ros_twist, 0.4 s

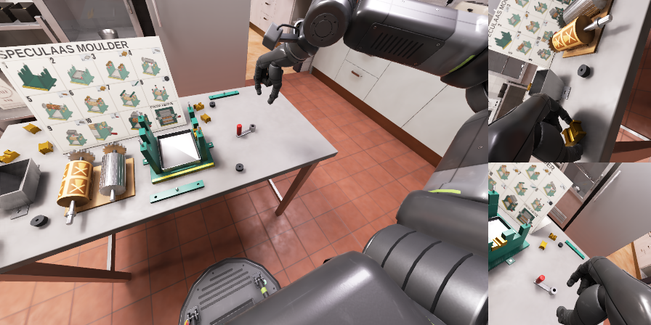R 506 -277 1013, 0 -1 -100, 99 16 0, 22, tips 15 21 124, 15 73 125, 7 44 74, -10 40 66, -21 39 59. L 429 488 816, 16 28 -95, -86 50 0, 22, tips 15 -21 125, 15 -72 125, 6 -43 74, -10 -40 66, -22 -39 60. Base. Camera 139 -32 1266, 53 -29 -80, -40 -91 6

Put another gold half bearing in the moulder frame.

right_twist: {linear: {x: 0.000, y: 0.000, z: 0.000}, angular: {x: 0.00, y: 0.00, z: 0.00}}
right_gripper: {position: 0.022}
right_thumb: {thumb_x: 0.000, thumb_y: 0.000, thumb_z: 0.000}
right_index: {index_x: 0.000, index_y: 0.000, index_z: 0.000}
right_middle: {middle_x: 0.000, middle_y: 0.000, middle_z: 0.000}
right_ring: {ring_x: 0.000, ring_y: 0.000, ring_z: 0.000}
right_little: {little_x: 0.000, little_y: 0.000, little_z: 0.000}
left_twist: {linear: {x: 0.000, y: 0.000, z: 0.000}, angular: {x: 0.00, y: 0.00, z: 0.00}}
left_gripper: {position: 0.012}
left_thumb: {thumb_x: 0.000, thumb_y: -0.019, thumb_z: 0.000}
left_index: {index_x: -0.001, index_y: 0.014, index_z: -0.001}
left_middle: {middle_x: 0.000, middle_y: 0.000, middle_z: 0.000}
left_ring: {ring_x: 0.000, ring_y: 0.000, ring_z: 0.000}
left_little: {little_x: 0.000, little_y: 0.000, little_z: 0.000}
cmd_vel: {linear: {x: 0.000, y: 0.000}, angular: {z: 0.000}}
